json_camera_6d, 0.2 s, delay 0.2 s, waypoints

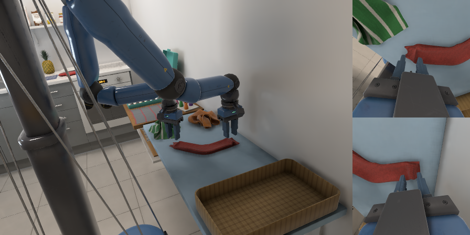R 234 68 1000, 11 91 40, 90 -26 36, 31. L -12 82 1036, 11 91 40, 82 15 -56, 31. Base. Camera 540, -11 -91 -40
{"right": {"position": [0.234, 0.068, 1.000], "rotation": [-0.429, -0.318, 0.846, 0.897, -0.262, 0.356], "gripper": 0.031}, "left": {"position": [-0.012, 0.082, 1.036], "rotation": [0.568, -0.386, 0.727, 0.816, 0.146, -0.560], "gripper": 0.031}, "base": [0.000, 0.000, 0.000]}

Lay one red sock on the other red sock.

{"right": {"position": [0.233, 0.068, 1.000], "rotation": [-0.430, -0.318, 0.845, 0.897, -0.259, 0.358], "gripper": 0.031}, "left": {"position": [-0.013, 0.081, 1.036], "rotation": [0.567, -0.389, 0.726, 0.817, 0.149, -0.558], "gripper": 0.031}, "base": [0.000, 0.000, 0.001]}
